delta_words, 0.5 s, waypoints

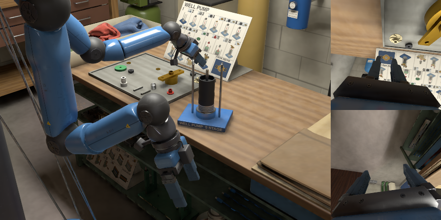R 40 660 783, 34 93 -13, 35 0 94, 94. L 134 675 1628, 54 74 40, -60 0 80, 30. Base. Camera 794, -1 49 87, 100 2 0

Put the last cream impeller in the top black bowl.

R right 0 L right 2 down 40 away 36 cw 2 B500500500
